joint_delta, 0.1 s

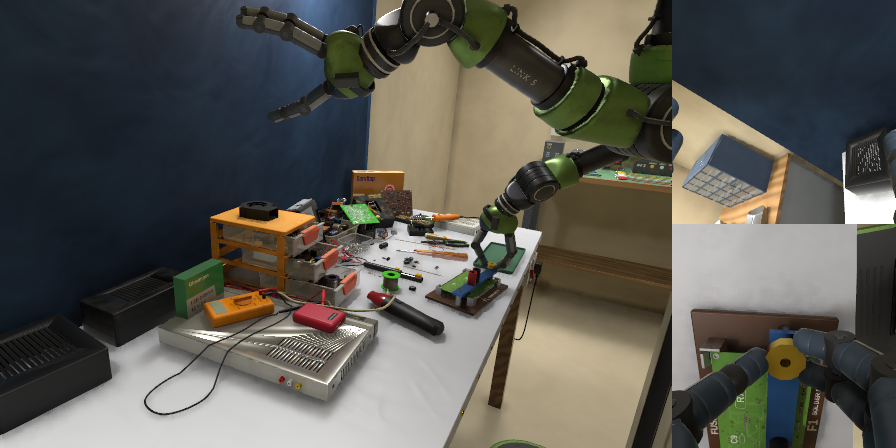R joints -26 -25 89 -35 -33 -126, 302 -152 61, 0 0 -100, -100 7 0, 15, tips 0 -18 145, 12 14 146, -12 14 146. L joints 35 -6 123 32 -75 7, 561 444 495, 93 35 -9, 12 -54 -83, 126, tips 0 75 145, 12 -74 147, -12 -74 147. Torso joints 834. Base. Camera 170 945 475, 45 -84 -30, -87 -49 3

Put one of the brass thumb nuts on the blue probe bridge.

R479505495457458594485t500511496i500491497m500491497 B500500500
